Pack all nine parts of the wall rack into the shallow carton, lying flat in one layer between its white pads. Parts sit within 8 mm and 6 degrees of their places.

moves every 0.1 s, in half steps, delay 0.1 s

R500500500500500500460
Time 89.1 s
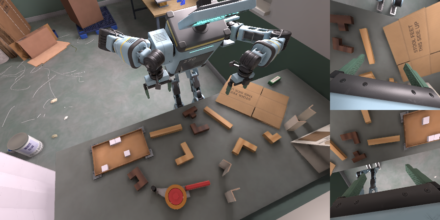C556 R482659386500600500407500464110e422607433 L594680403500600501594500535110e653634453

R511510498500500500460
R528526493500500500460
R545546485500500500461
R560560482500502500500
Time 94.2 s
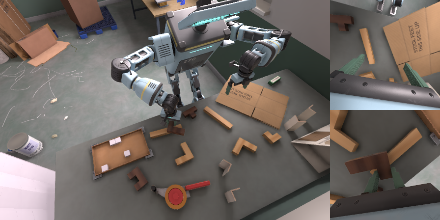C556 R494711367501600499405501533034e432632407 L594680403500600501594500535110e653634453

R376506487500560502500
R374510487500560502500
R378514488500560500500
R388520489498554500500
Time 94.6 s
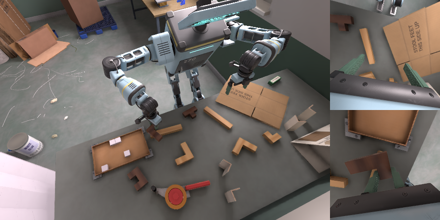C556 R466712364500600499430500572034e416639421 L594680403500600501594500535110e653634453

R402524492498546502500
R428528494500534502500
R456528495500522502500
R478518496500510502500
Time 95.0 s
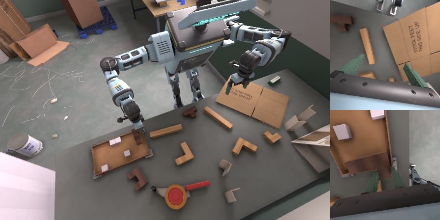C556 R445717363500600499460501592034e410647430 L594680403500600501594500535110e653634453

hold
hold
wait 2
R502500500
R504504501
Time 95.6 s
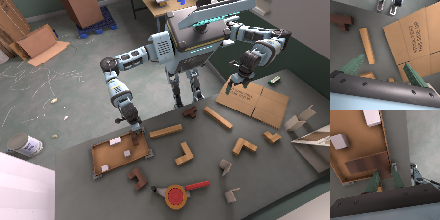C556 R442720362499600499464501593034e409648430 L594680403500600501594500535110e653634453

R504506501500502498500
R502508500
R500510500
R500512498
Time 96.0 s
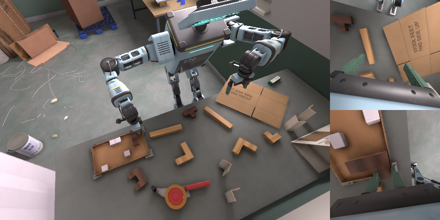C556 R443721362500600499465501594034e410648430 L594680403500600501594500535110e653634453

R500510500
R500510502
R500512502
R500512500
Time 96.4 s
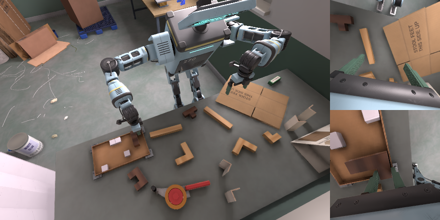C556 R443724362500600499465501594034e410647429 L594680403500600501594500535110e653634453

R502510500
R502506500
R500504500
hold
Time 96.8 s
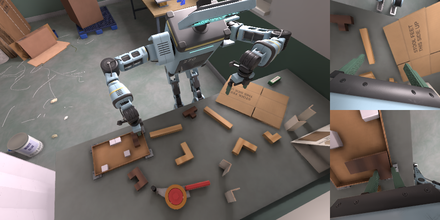C556 R443726363500600499465501594034e410647428 L594680403500600501594500535110e653634453

hold
R500500500500500500510
hold
hold
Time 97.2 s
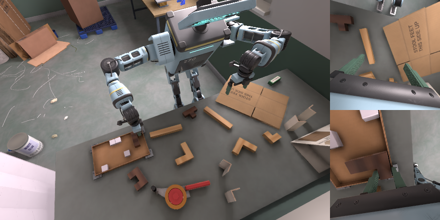C556 R443726363500600499465501594044e410647428 L594680403500600501594500535110e653634453

hold
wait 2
R502482500 L522506514500490500460
R507464505 L546514528500478500460
R530454525 L570520542500466500460
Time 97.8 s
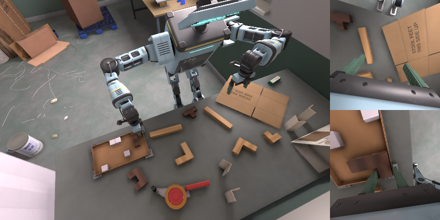C556 R443724363500600499465501594044e410647429 L597681405500600501592500540099e654634454

R553454544 L587524551500458500463
R570460556 L598528559500454500500
R575466561 L601532562500452500500e567518597
R571474559 L601532562500450500500e558518601
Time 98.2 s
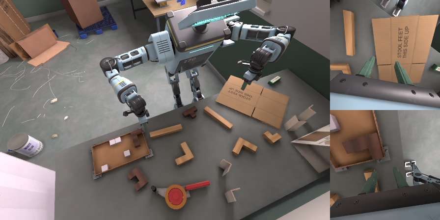C556 R456714373500600499465501594044e408649432 L617686417500600500574500567055e669638469

R564480553 L599530559502450500500e549516604
R552486541e506490491 L601532560502452500500
R537492531e506498491 L601534560500452500500
R519496517 L599536561500450500500
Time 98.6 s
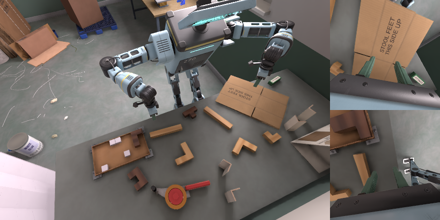C556 R469710383500600499465501594044e409647432 L639694430499600500544500590055e680642492

L599530559500450500500
L601534562502452500500e506510594
L601536560500452500500
L599538559500452500500
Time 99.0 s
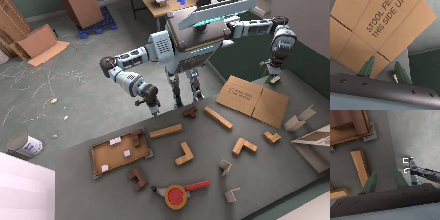C556 R470709385500600499465501594044e409647431 L662701443499600500507500600055e684647515

L599540561502452498500
L599540559500452498500
L598542559500454500500
L588542553500458500500
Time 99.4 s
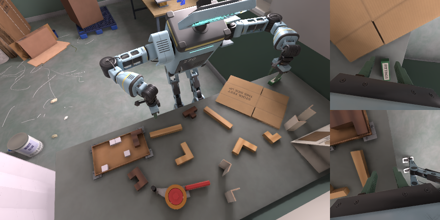C556 R470710384500600499465501594044e409647431 L684710456499600500470500595055e682650532

L576542545500462498500
L555540534500472498500
L535534520500484500500
L517520509500492500500
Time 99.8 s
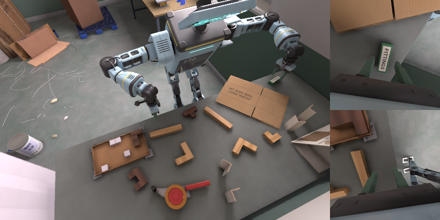C556 R470709385500600499465501594044e409647431 L699719465499600500447500585055e680651539

hold
hold
hold
hold
L498512500
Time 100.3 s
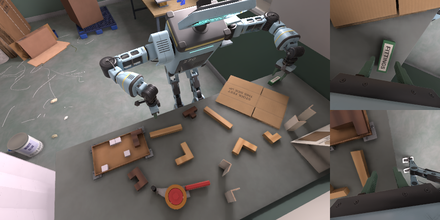C556 R470710384500600499465501594044e409647431 L700721465499600500445499584055e680652539

L496522499500502498493
L496526497
L498524498500500500494
L500518500
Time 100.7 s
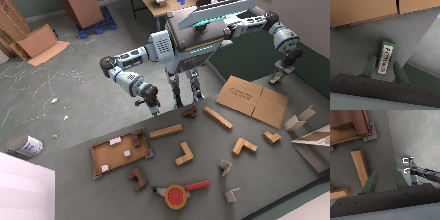C556 R470710384500600499465501594044e409647431 L699725465500600500446500584048e680652538

L500510500
hold
hold
L500500500500500500493
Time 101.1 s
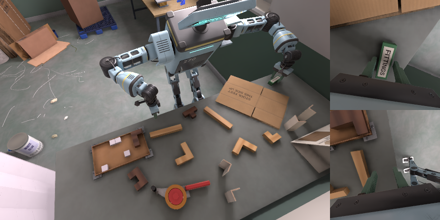C556 R470709384500600499465501594044e409647431 L699727465499600500446500584046e681652538

hold
L500500500500500500493
hold
L500500500500500500493
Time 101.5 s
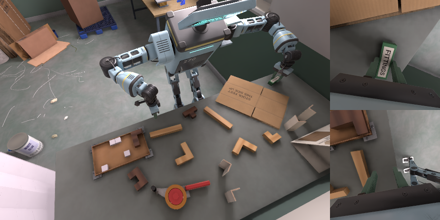C556 R470710384500600499465501594044e409647431 L699727465499600500446500584034e681652538

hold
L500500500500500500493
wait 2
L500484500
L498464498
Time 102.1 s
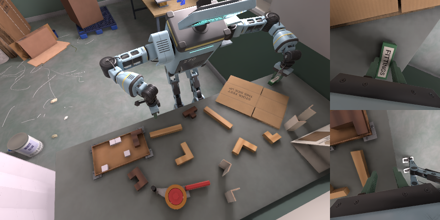C556 R470710384500600499465501594044e409647431 L699727465499600500446499584034e681652538

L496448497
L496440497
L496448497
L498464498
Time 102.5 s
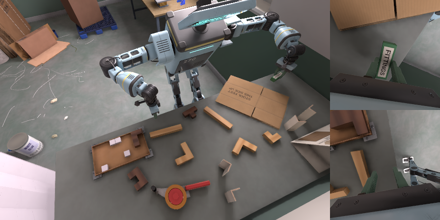C556 R470709384500600499465501594044e409647431 L699715465500600500446500584034e680651539

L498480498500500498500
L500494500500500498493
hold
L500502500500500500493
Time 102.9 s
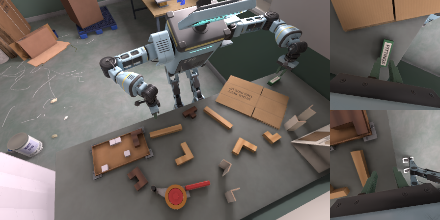C556 R470710384500600499465501594044e409647431 L698712464501600500446500584020e680651539

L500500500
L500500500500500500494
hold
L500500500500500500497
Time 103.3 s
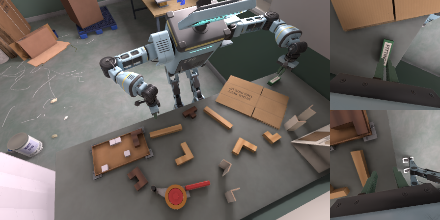C556 R470710384500600499465501594044e409647431 L698712464501600500446500584009e680651540

hold
L500500500500500500540
L502512500500500500540
L504528503500500500540
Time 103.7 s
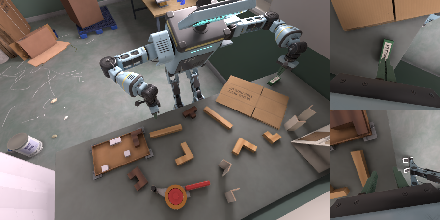C556 R470710384500600499465501594044e409647431 L699712464501600500446500584008e680651540

L503536505500498500540
L504534503
L504522503
hold
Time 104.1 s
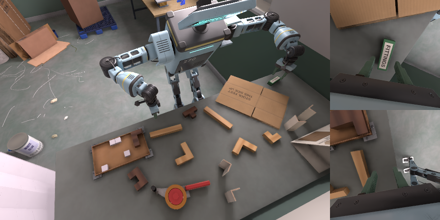C556 R470710384500600499465501594044e409647431 L699719465501600500445500584055e680651539

hold
L500500500
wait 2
L496516497500502502500
L493530495500502502493
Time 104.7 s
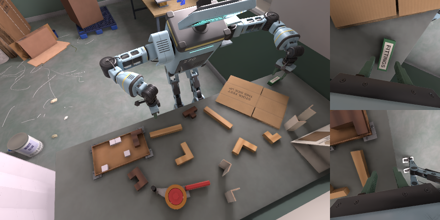C556 R470709384500600499465501594044e409647431 L699720465500600500445500584055e680651539

L494532497
L498526498500500500494
L498518500
L498510500
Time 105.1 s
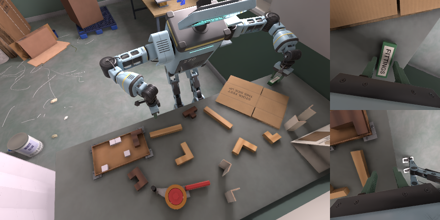C556 R470710384500600499465501594044e409647431 L698727464500600500446500584046e681652538

hold
hold
L500500500500500500493
hold
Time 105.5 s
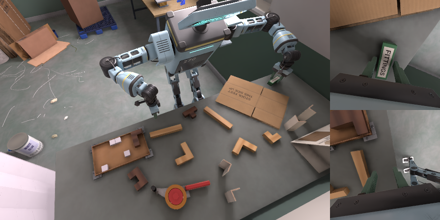C556 R470710384500600499465501594044e409647431 L698727464500600500446500584040e681652537

L500500500500500500493
hold
L500500500500500500493
hold
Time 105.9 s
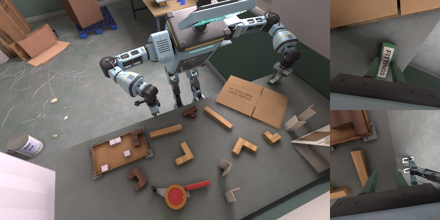C556 R470710384500600499465501594044e409647431 L698727464500600500446500584034e681652537

L500500500500500500493
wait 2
L500482500
L498464498
L494450497
L494444497
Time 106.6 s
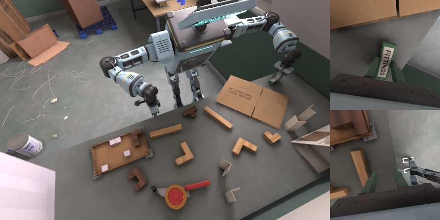C556 R470709384500600499465501594044e409647431 L698724464500600500446500584034e681652538

L496450497
L496464497
L498480498
hold
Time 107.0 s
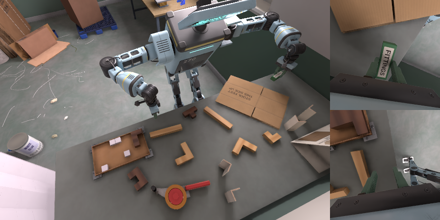C556 R470710384500600499465501594044e409647431 L697713464500600500446500584034e680651539

L500500500
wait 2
B500499500
B500497500
B501495499
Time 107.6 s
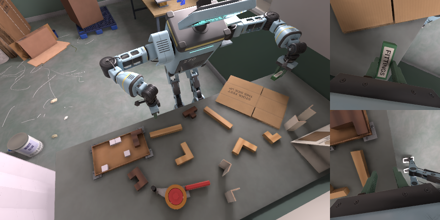C556 R470709384500600499465501594044e409647431 L697713464500600500446500584034e680651539

B501492499
B501490499
B501488498
B501486498
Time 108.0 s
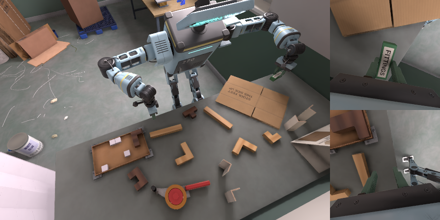C556 R467709383500600499465501594044e406647430 L694713462500600500446500584034e677651537

B501484498
B501482497
B502480497
B502479497
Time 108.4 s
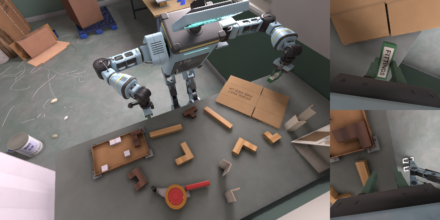C556 R460709381500600499466501594044e399647428 L687713458500600500447500585034e671651533

B502477497
B502475496
B502473496
B502472496
